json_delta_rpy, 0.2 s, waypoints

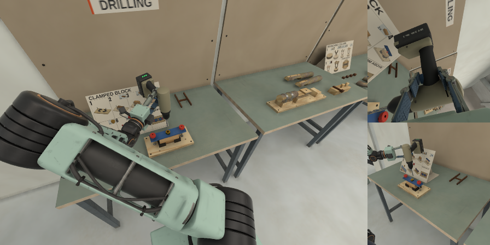R 615 2 329, 74 -67 5, -11 -5 99, 54. Base. Head -21 46. Camera -3 106 779, 65 -25 -72, -36 -93 0

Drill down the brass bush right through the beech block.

{"arm": {"position": {"x": -0.8, "y": 0.9, "z": 3.4}, "rotation": {"roll": -0.1, "pitch": -1.0, "yaw": 0.0}, "grip": 0.18}, "base": {"forward": 0.1, "left": 0.0, "turn_left": 0.0}}
